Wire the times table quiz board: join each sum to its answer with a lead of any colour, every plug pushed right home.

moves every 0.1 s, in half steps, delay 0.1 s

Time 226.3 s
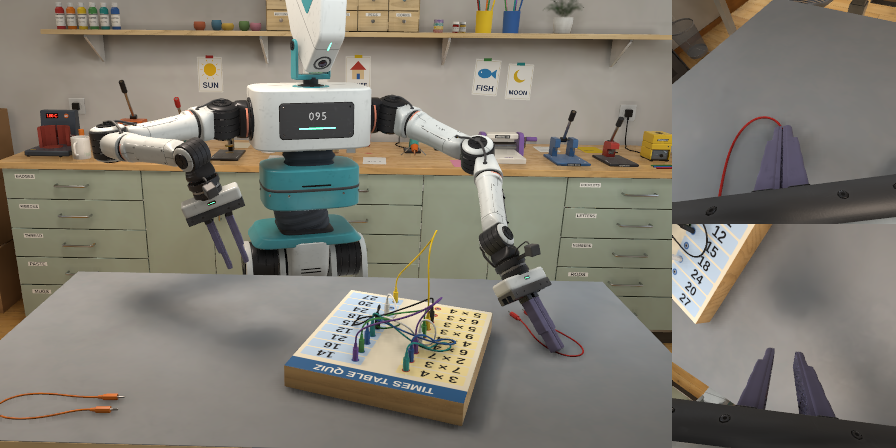C517 R440624579527596513405528485028e364561620 L621658544542573446421500439000e594573647

R376504514523528527500
R386504512517522523500
R400504510512516519500
R429504507507510512500
R458502503
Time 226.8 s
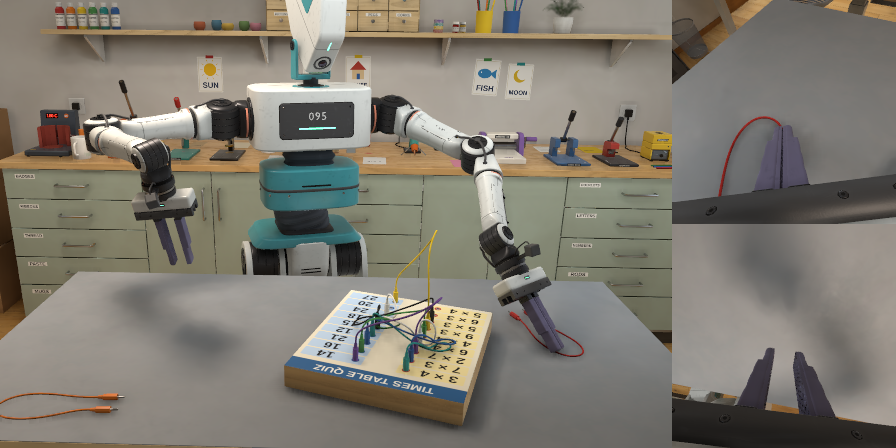C517 R409625583511596524401509509028e358559628 L621658544542573446421500439000e594573647

R483500501
R496500500
hold
hold
L499508498501500502527
hold
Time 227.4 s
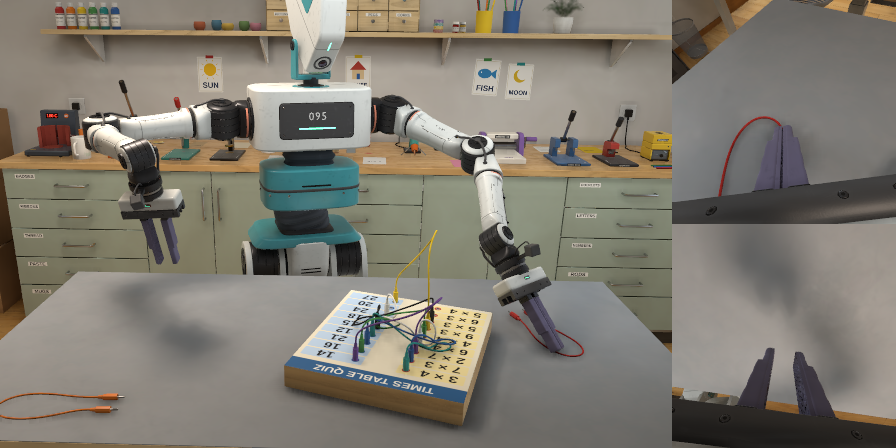C517 R405625584510596524401508510028e357558630 L621658544542573446421500439000e594573647

hold
hold
hold
hold
R502500499 L509504505
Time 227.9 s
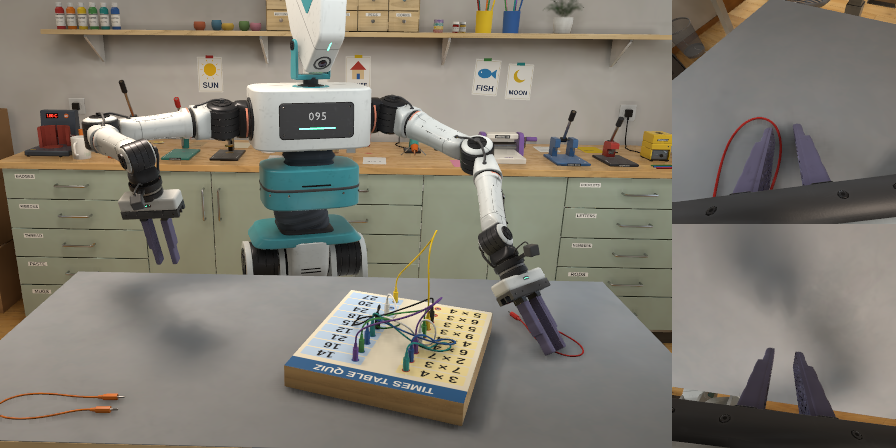C517 R405625584510596525401508510028e357558630 L620658543541573446421499439027e593573646

L509484505
L506460504
L500442500e518464507
L500446500e515462509
L500468500
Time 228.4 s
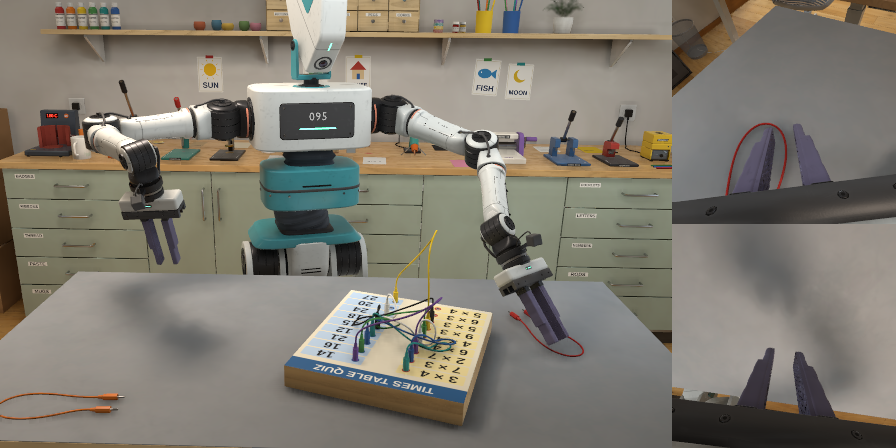C517 R406625584510596525401508510028e357558629 L621650544541573446421500439027e596569648

L500490500
hold
hold
L482510523
L466516543
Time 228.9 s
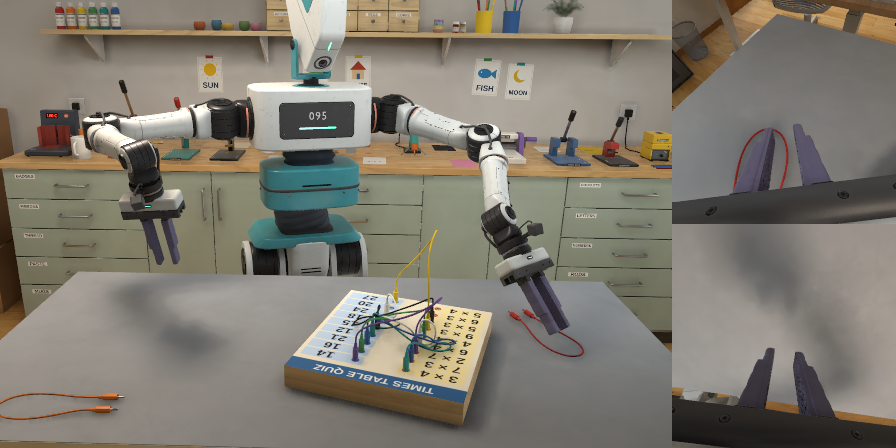C517 R406625583510596525401508510028e357558630 L621646544542573446421500439027e597566649

L477512532
L493504509
L498502501500500500500
hold
hold
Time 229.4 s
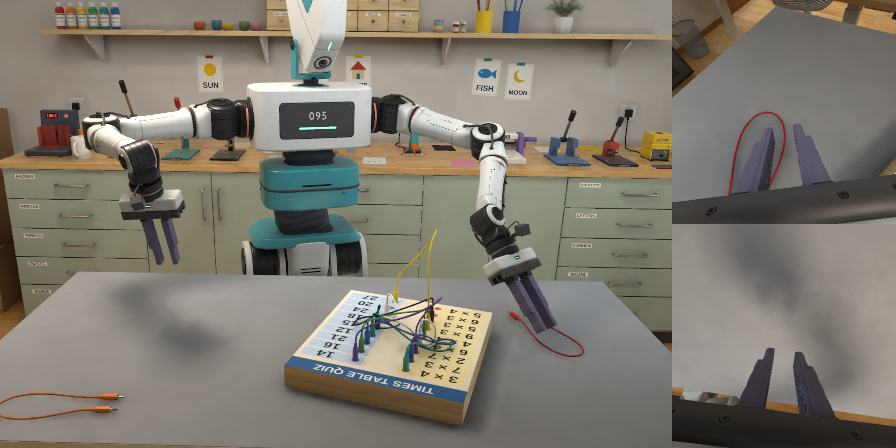C517 R406625583510596525401508510028e357558630 L616648550542573446421500439027e601566653

L516514482
L530528468
L523536473
L512538486
L504532494
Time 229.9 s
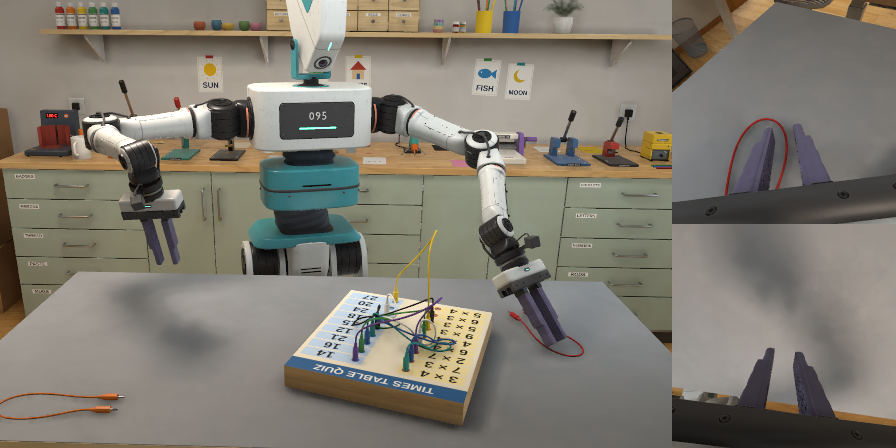C517 R406625583510596525401508510028e357558630 L621656545542573446421500439027e595571648

L502522499
L500510500
L500508500
hold
L500508500500500500473
hold
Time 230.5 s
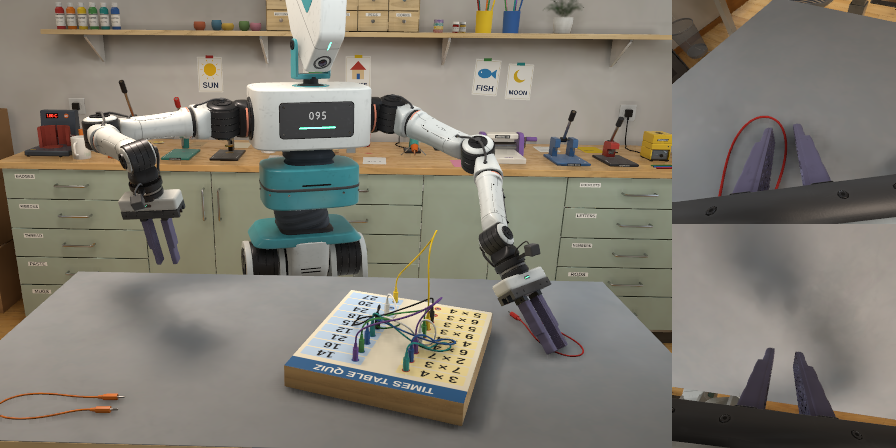C517 R405625584510596524401508510028e357558630 L621658545542573446421500439028e594573647

hold
hold
hold
hold
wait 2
L500502500503500501500
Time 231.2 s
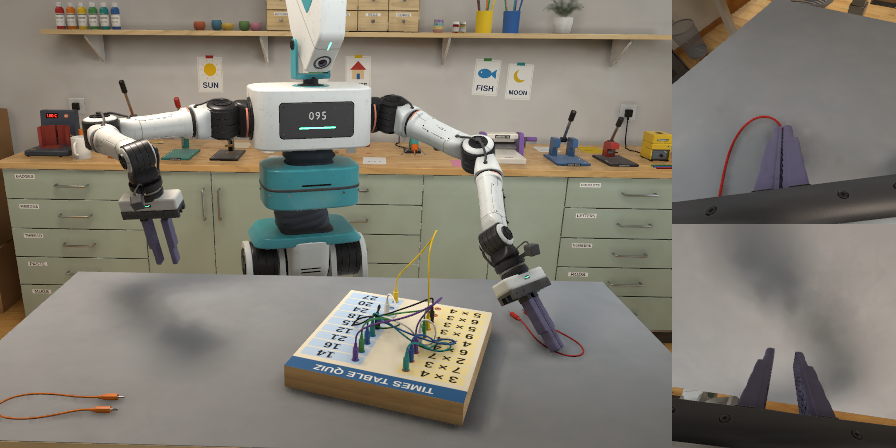C517 R405625584510596525401508510028e357558630 L621658545542573446421500439001e594573647

L499496503503500503500
L499484503504500505500
L500468504504502505500
L499458507507502506500
L497452512509500507500
